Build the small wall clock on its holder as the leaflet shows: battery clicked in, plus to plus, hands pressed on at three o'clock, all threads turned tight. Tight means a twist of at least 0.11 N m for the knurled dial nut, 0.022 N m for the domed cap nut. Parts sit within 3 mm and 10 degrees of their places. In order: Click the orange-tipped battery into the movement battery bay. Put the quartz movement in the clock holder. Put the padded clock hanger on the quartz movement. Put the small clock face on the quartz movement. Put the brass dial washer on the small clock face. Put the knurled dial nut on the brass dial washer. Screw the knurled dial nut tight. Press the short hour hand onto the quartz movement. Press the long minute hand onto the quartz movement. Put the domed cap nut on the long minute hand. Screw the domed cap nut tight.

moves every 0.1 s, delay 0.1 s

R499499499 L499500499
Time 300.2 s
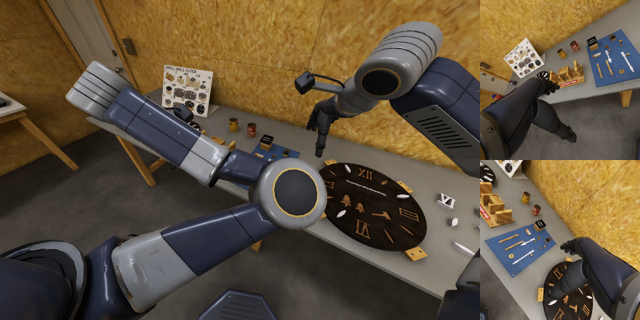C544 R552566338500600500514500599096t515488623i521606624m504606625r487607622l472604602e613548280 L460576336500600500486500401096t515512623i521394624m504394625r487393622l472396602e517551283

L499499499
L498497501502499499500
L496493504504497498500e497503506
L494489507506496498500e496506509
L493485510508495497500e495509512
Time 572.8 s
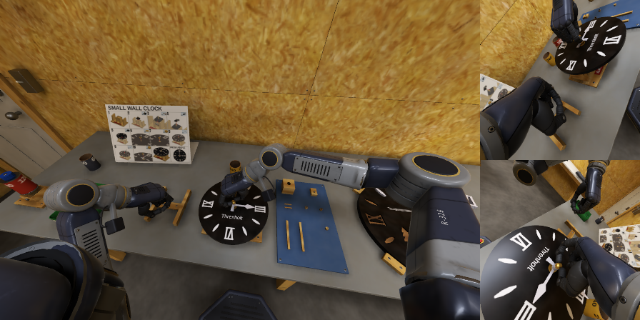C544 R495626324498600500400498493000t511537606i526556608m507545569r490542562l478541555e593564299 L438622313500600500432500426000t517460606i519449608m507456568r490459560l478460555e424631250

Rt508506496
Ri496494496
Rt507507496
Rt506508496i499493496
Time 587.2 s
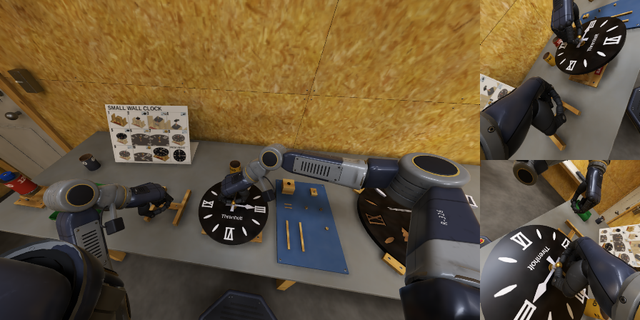C544 R495627324498600500400498493004t519533606i518560607m507545569r490542562l478541555e593564299 L438622313500600500432500426000t517460606i519449608m507456568r490459560l478460555e424631250

Rt495499500i506501500
Rt490501500i509498500
Rt489502500i508496500
Rt494503500i504495500
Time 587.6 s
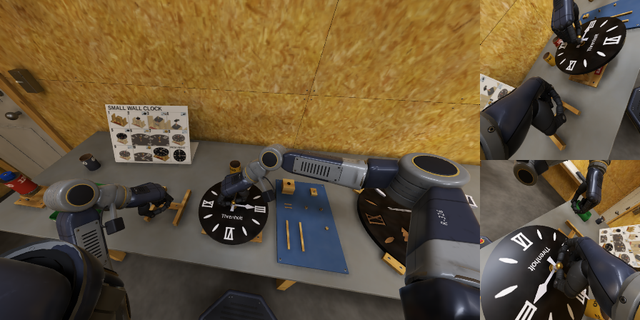C544 R495627324498600500400498493006t512532606i525561607m507545569r490542562l478541555e593564299 L438622314500600500432500426000t517460606i519449608m507456568r490459560l478460555e424631250

Rt500506499i499493499
Rt506509498i496491497
Rt506509498i495492497
Rt506505498
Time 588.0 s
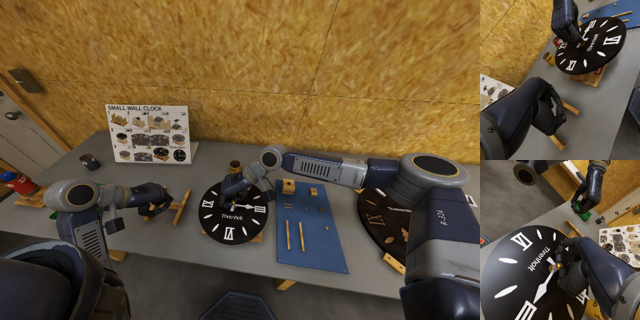C544 R495627324498600500400498493000t510537606i527555607m507545569r490542562l478541555e593564299 L438622314500600500432500426000t517460606i519449608m507456568r490459560l478460555e424631250

Rt506505498
Rt507505497i496494496
Rt507506497i496494496
Rt507506496i496494495
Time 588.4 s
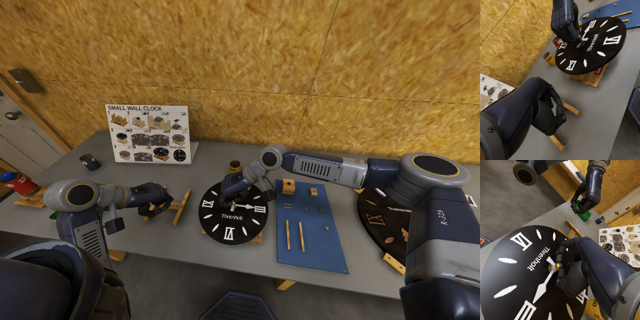C544 R495626324498600500400498493000t512536607i525556608m507545569r490542562l478541555e593564299 L438622314500600500432500426000t517460606i519449608m507456568r490459560l478460555e424631250

Rt507507496i496494496
hold
Rt505508496i497493496
Rt505508496i499493496
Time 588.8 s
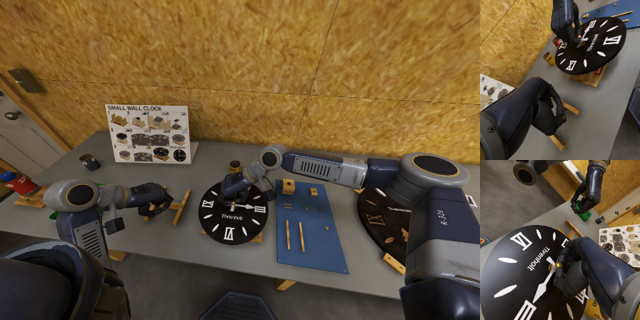C544 R495627324498600500400498493002t517534606i520558608m507545569r490542562l478541555e593564299 L438622313500600500432500426000t517460606i519449608m507456568r490459560l478460555e424631250

Rt502499499i498502499
Rt502498499i500505499
Rt500498500i501505500
Rt496499500i504503500
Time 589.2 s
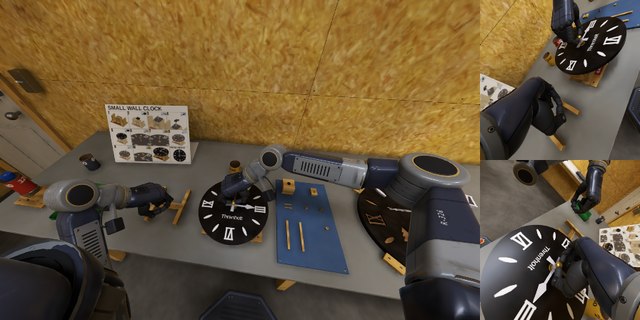C544 R495627324498600500400498493005t519533606i518561607m507545569r490542562l478541555e593564299 L438622313500600500432500426000t517460606i519449608m507456568r490459560l478460555e424631250

Rt491500500i508499500
Rt489502500i509496500
Rt492503500
Rt498505499i501494499
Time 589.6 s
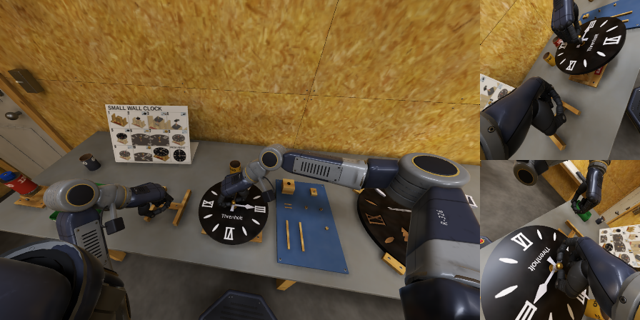C544 R495627324498600500400498493004t510533606i527560607m507545569r490542562l478541555e593564299 L438622314500600500432500426000t517460606i519449608m507456568r490459560l478460555e424631250

Rt504507499i497492498
Rt506509498i494491497
Rt506506498
Rt506505498
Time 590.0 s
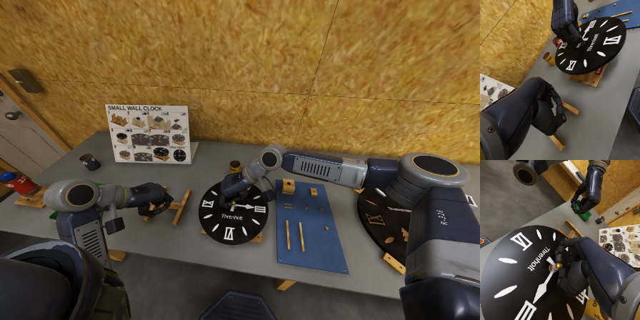C544 R495627324498600500400498493000t510537606i526555607m507545569r490542562l478541555e593564299 L438622314500600500432500426000t517460606i519449608m507456568r490459560l478460555e424631250

Rt507505497i497494496
Rt507505497i497494496
Rt508506497
Rt508506496i496494496
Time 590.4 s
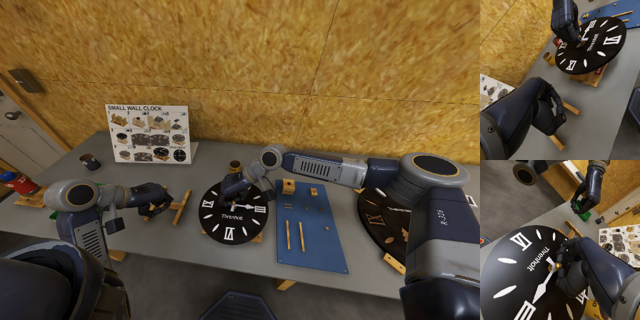C544 R495626324498600500400498493000t512536606i524556608m507545569r490542562l478541555e593564299 L438622313500600500432500426000t517460606i519449608m507456568r490459560l478460555e424631250

Rt508507496
Ri497493496
Rt505508496
Rt502499499i499501499
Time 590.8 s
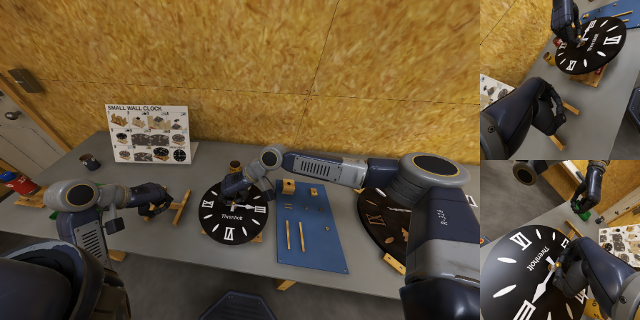C544 R495626324498600500400498493002t518534606i519557608m507545569r490542562l478541555e593564299 L438622313500600500432500426000t517460606i519449608m507456568r490459560l478460555e424631250

Rt501498499i499504499
Rt501497499i500505499
Rt498499500i503504500
Rt493500500i506501500
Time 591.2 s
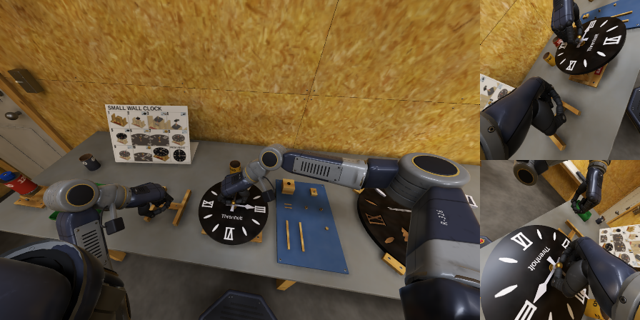C544 R495627324498600500400498493006t519532605i518561607m507545569r490542562l478541555e593564299 L438622313500600500432500426000t517460606i519449608m507456568r490459560l478460555e424631250

Rt489502500i509498500
Rt490502500i508496500
Rt495503500i503495500
Rt502506499i499493499
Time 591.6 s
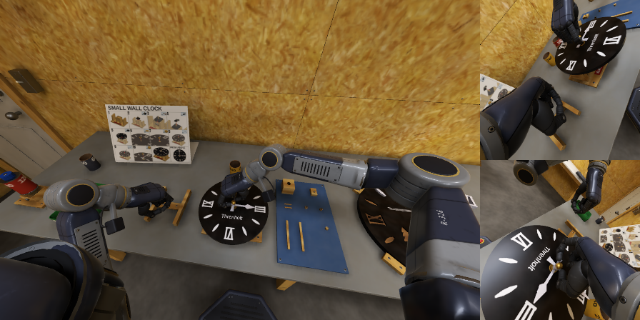C544 R495627324498600500400498493004t508533606i528560607m507545569r490542562l478541555e593564299 L438622314500600500432500426000t517460606i519449608m507456568r490459560l478460555e424631250

Rt506509498i495491497
Rt507507498i495492497
hold
Rt506505498
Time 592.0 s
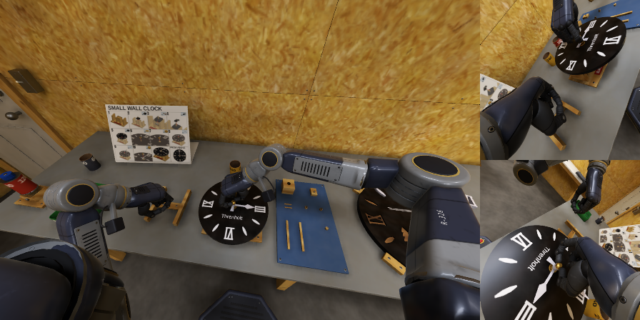C544 R495626324498600500400498493000t511537606i526556608m507545569r490542562l478541555e593564299 L438622314500600500432500426000t517460606i519449608m507456568r490459560l478460555e424631250

Rt506506497i496494496
Rt507506497i496494496
Ri496494496
Rt506507496i496494496
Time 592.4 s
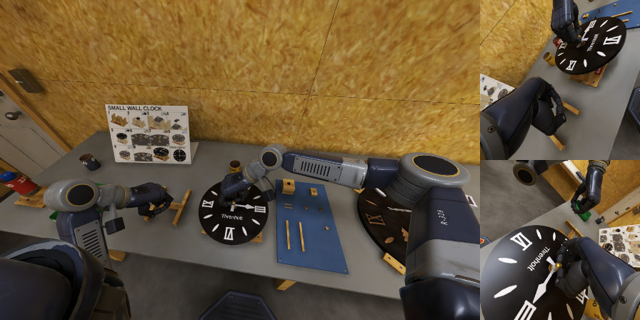C544 R495626324498600500400498493001t514535607i524557608m507545569r490542562l478541555e593564299 L438622314500600500432500426000t517460606i519449608m507456568r490459560l478460555e424631250

Rt506507496
hold
Rt503500499i499500499
Rt502499499i499503499
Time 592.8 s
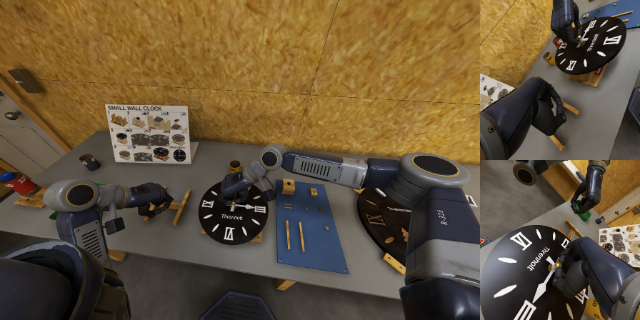C544 R495627324498600500400498493002t518534606i519558608m507545569r490542562l478541555e593564299 L438622313500600500432500426000t517460606i519449608m507456568r490459560l478460555e424631250

Rt502498499i499505499
Rt500498500i501504500
Rt495499500i505502500
Rt491501500i509498500
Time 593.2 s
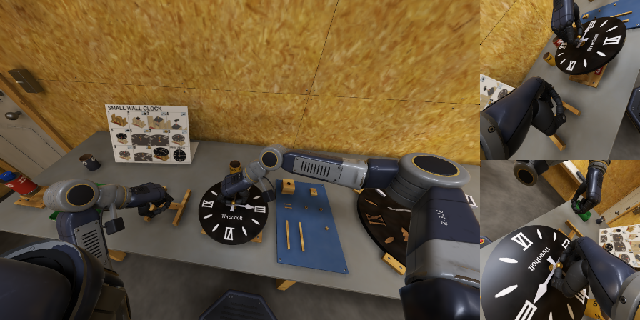C544 R495627324498600500400498493006t519532606i519562607m507545569r490542562l478541555e593564299 L438622313500600500432500426000t517460606i519449608m507456568r490459560l478460555e424631250

Rt489502500i509496500
Rt493503500i505496500
Rt499505499i500494499
Rt505508498i496492497
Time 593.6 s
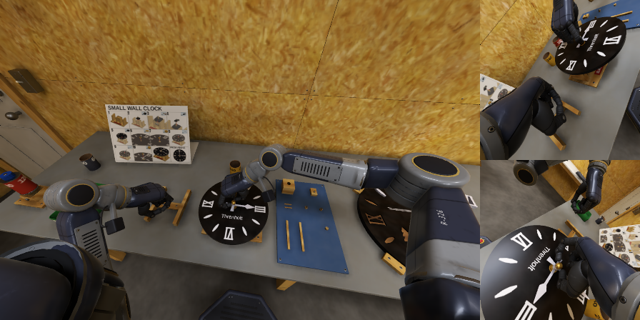C544 R495627324498600500400498493002t508534606i528558607m507545569r490542562l478541555e593564299 L438622314500600500432500426000t517460606i519449608m507456568r490459560l478460555e424631250

Rt506509498i494491497
Rt506506499i496494498
Rt506505498i496494497
Rt507505497
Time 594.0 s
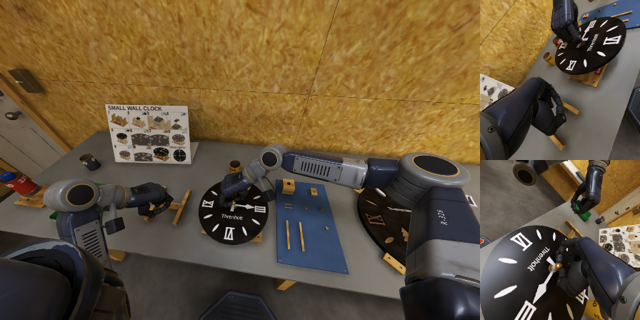C544 R495626324498600500400498493000t510537606i526556608m507545569r490542562l478541555e593564299 L438622314500600500432500426000t517460606i519449608m507456568r490459560l478460555e424631250

Rt507505497i496494496
Rt508505497i496494496
Rt508506496i496494496
Rt508507496i497494496
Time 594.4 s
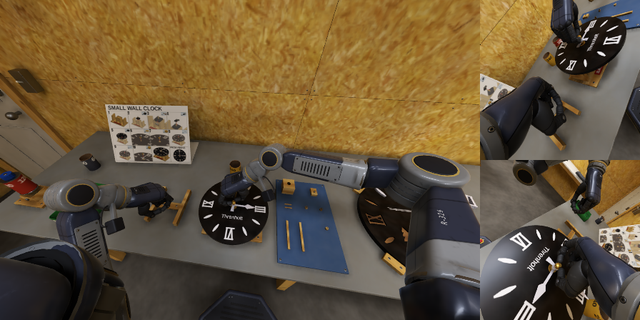C544 R495626324498600500400498493001t513535607i523557608m507545569r490542562l478541555e593564299 L438622313500600500432500426000t517460606i519449608m507456568r490459560l478460555e424631250

hold
Rt505508496i499493496
Rt502499499i498502499
Rt502498499i498505499
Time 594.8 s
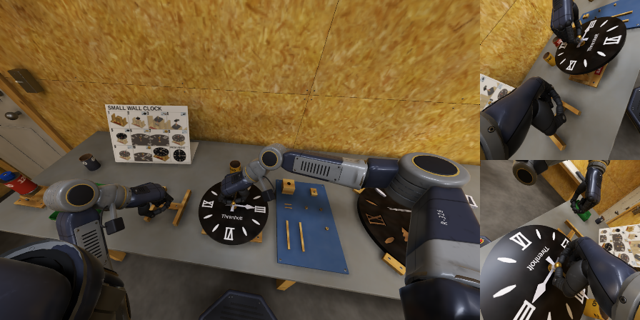C544 R495626324498600500400498493002t519534606i519557608m507545569r490542562l478541555e593564299 L438622313500600500432500426000t517460606i519449608m507456568r490459560l478460555e424631250

Rt500498500i499505500
Rt497499500i503503500
Rt492500500i507500500
Rt490501500i510497500
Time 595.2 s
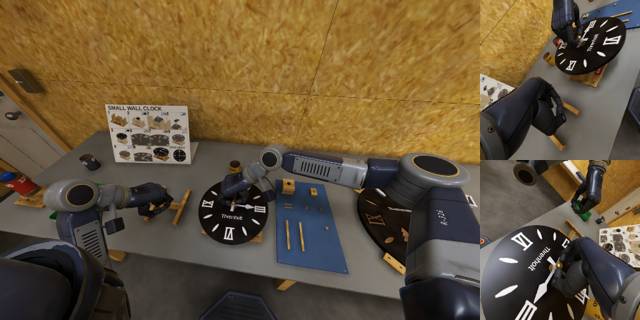C544 R495627324498600500400498493006t518532606i520562607m507545569r490542562l478541555e593564299 L438622313500600500432500426000t517460606i519449608m507456568r490459560l478460555e424631250

Rt491502500i507496500
Rt497504500i503495500
Rt502507498i497492498
Rt506509498i495491497
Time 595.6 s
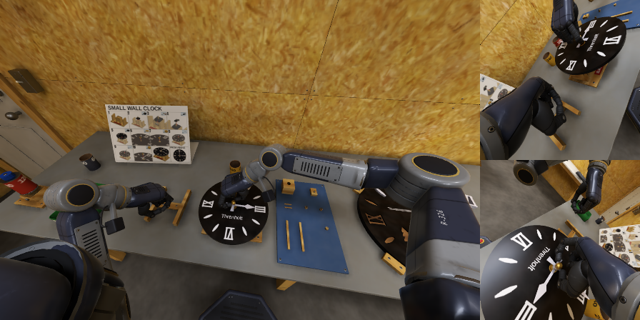C544 R495627324498600500400498493001t509535606i528557607m507545569r490542562l478541555e593564299 L438622314500600500432500426000t517460606i519449608m507456568r490459560l478460555e424631250

Rt506506498
R501500499t506505498i496494497
Rt506505497
Rt506505497i495494496
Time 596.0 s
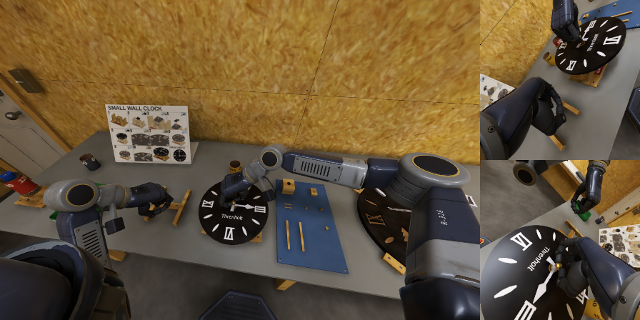C544 R495626324498600500400498493000t511536606i526556608m507545569r490542562l478541555e593564299 L438622314500600500432500426000t517460606i519449608m507456568r490459560l478460555e424631250

Rt507506497
Rt507506497i495494496
Rt507507496
hold
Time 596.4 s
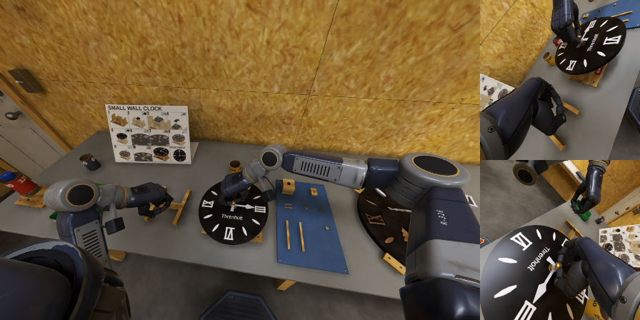C544 R495627324498600500400498493001t515535606i521557608m507545569r490542562l478541555e593564299 L438622314500600500432500426000t517460606i519449608m507456568r490459560l478460555e424631250

Rt505508496i499493496
Rt502499499i499500499
Ri499503499
Rt501498500i500505500
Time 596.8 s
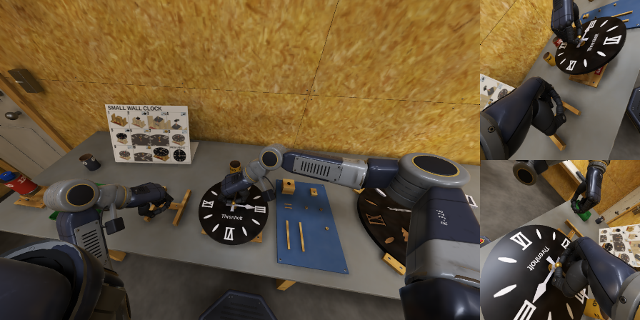C544 R495627324498600500400498493003t519534606i518558607m507545569r490542562l478541555e593564299 L438622313500600500432500426000t517460606i519449608m507456568r490459560l478460555e424631250

Rt499498500i502504500
Rt495499500i506501500
Rt490501500i509498500
Rt489502500i508496500
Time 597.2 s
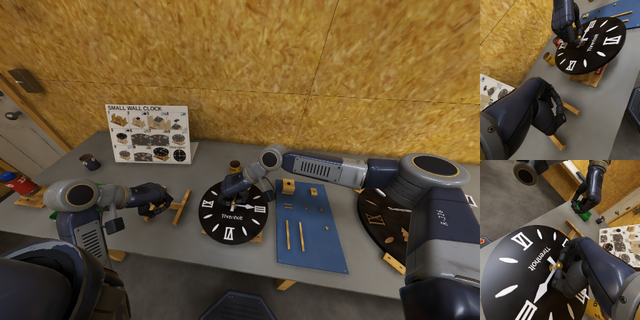C544 R495627324498600500400498493007t516532606i522562607m507545569r490542562l478541555e593564299 L438622313500600500432500426000t517460606i519449608m507456568r490459560l478460555e424631250

Rt494503500i504496500
Rt500506499i499493498
Rt505509498i495491497
Rt506509498i495491497
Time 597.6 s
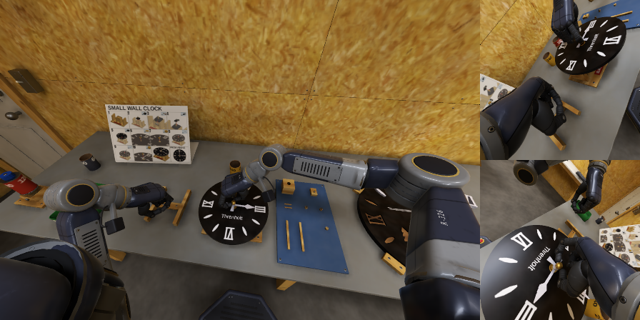C544 R495627324498600500400498493000t509536605i527556607m507545569r490542562l478541555e593564299 L438622314500600500432500426000t517460606i519449608m507456568r490459560l478460555e424631250

Rt506505498i496494497
Rt507505498
Rt507505497i495495496
Rt507505497
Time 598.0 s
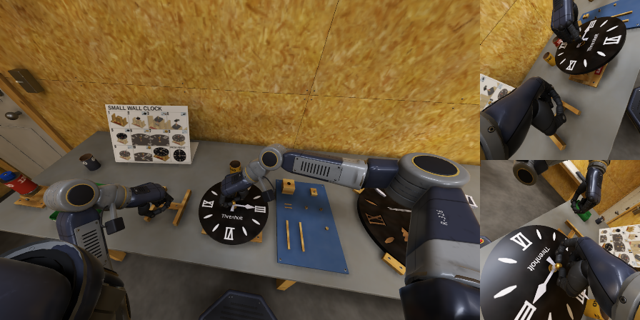C544 R495627324498600500400498493000t511537606i526555608m507545569r490542562l478541555e593564299 L438622314500600500432500426000t517460606i519449608m507456568r490459560l478460555e424631250

Rt508505497
Rt508506496i497493496
Rt508507496i497493496
hold
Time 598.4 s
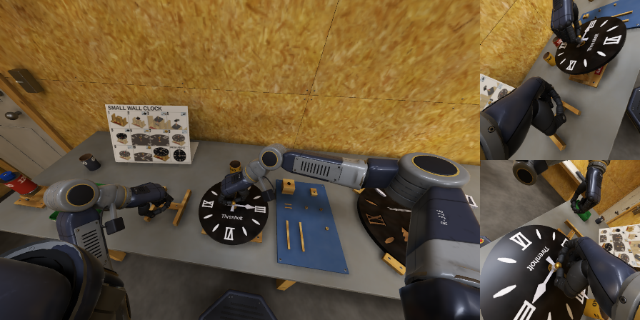C544 R495627324498600500400498493002t516535607i521557608m507545569r490542562l478541555e593564299 L438622313500600500432500426000t517460606i519449608m507456568r490459560l478460555e424631250

hold
Rt501499499i499502499
Rt501497499i499505499
Rt500497500i501505500
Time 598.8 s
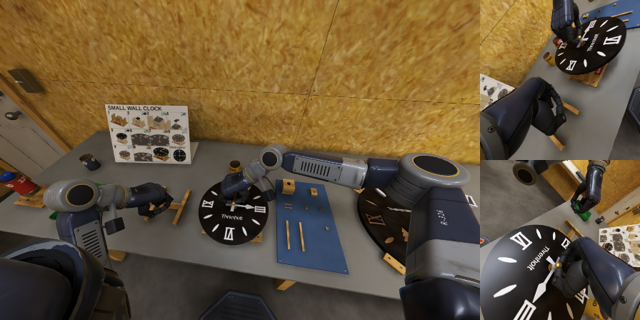C544 R495627324498600500400498493003t519534606i518558607m507545569r490542562l478541555e593564299 L438622313500600500432500426000t517460606i519449608m507456568r490459560l478460555e424631250

Rt496499500i504503500
Rt492501500i508499500
Rt489502500i509497500
Rt492503500i506496500
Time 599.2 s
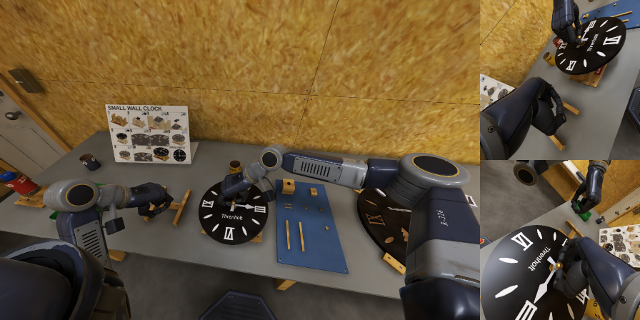C544 R495627324498600500400498493006t514532606i524562607m507545569r490542562l478541555e593564299 L438622314500600500432500426000t517460606i519449608m507456568r490459560l478460555e424631250

Rt498505499i501494499
Rt504508499i497492498
Rt506509498i495491497
Rt506505499
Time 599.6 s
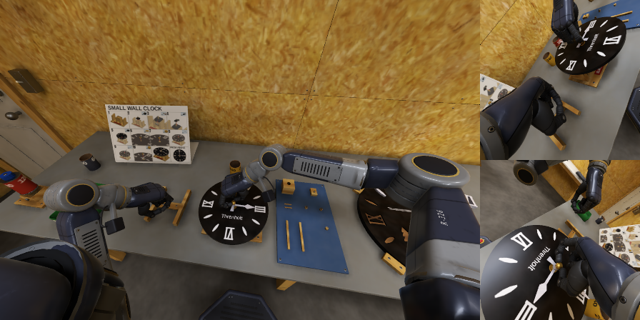C544 R495627324498600500400498493000t510537605i527556607m507545569r490542562l478541555e593564299 L438622314500600500432500426000t517460606i519449608m507456568r490459560l478460555e424631250

Rt506505498
Rt507505497i496494496
Ri495494496
Rt507506497
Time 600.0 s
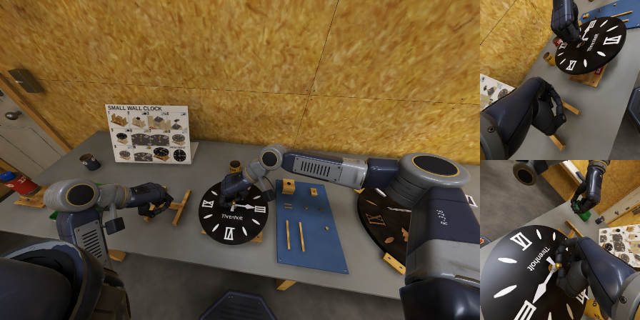C544 R495627324498600500400498493000t512536606i526556608m507545569r490542562l478541555e593564299 L438622314500600500432500426000t517460606i519449608m507456568r490459560l478460555e424631250

Rt507506496i496494495
Rt507507496i497493496
Ri497493496
hold
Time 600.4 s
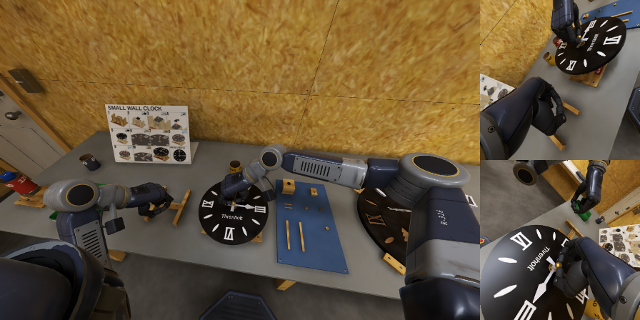C544 R495627324498600500400498493002t517535606i521557608m507545569r490542562l478541555e593564299 L438622313500600500432500426000t517460606i519449608m507456568r490459560l478460555e424631250

Rt502499500i498501500
Rt502498499i499504499
Rt502497499i500505499
Rt498498500i502503500
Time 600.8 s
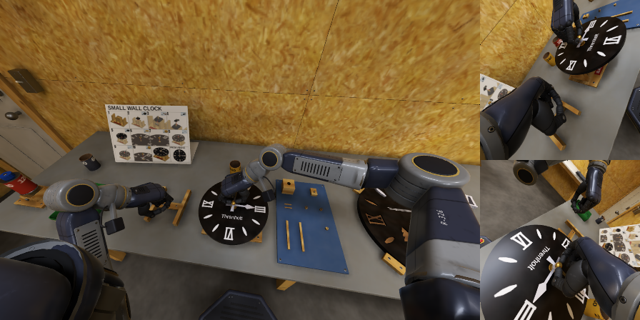C544 R495627324498600500400498493004t519533606i518560607m507545569r490542562l478541555e593564299 L438622313500600500432500426000t517460606i519449608m507456568r490459560l478460555e424631250

Rt493500500i507501500
Rt489502500i509498500
Rt490503500i508497500
Rt495504500i503495500
